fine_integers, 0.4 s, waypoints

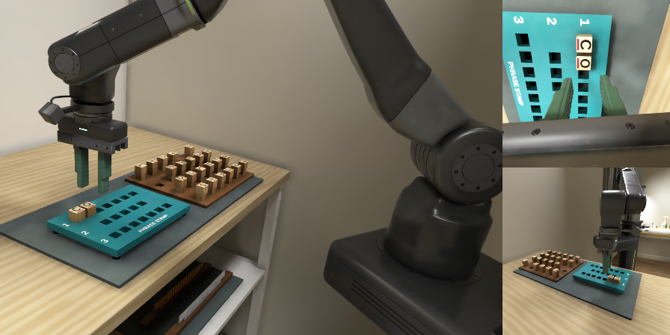R 454 456 88, 0 -1 -100, 77 64 0, 33. Base. Camera -258 613 403, 77 -54 -34, -53 -84 13
45357,45605,8775,13294,28448,-85,3284,0,0,0

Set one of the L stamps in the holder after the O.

52020,39767,9050,4278,31115,-82,3284,3,-3,1
